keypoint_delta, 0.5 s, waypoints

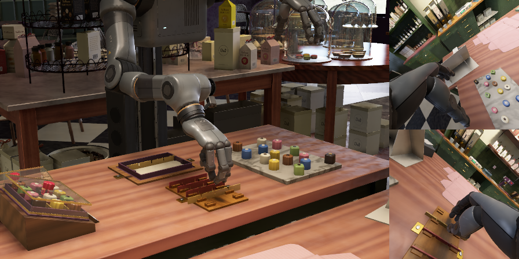R 45 451 1232, 5 100 -7, 57 -9 -82, 14, tips 17 31 124, 25 62 125, 6 62 125, -13 40 66. L 274 178 1581, 0 100 0, -72 0 70, 96, tips 17 13 122, 29 -106 123, 6 -107 125, -18 -107 121. Camera 506, 0 27 96, 100 1 0

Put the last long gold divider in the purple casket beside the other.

R500526500502501497502500497t500502500i500498500m500499500r500500500 L499500500501499501500499501
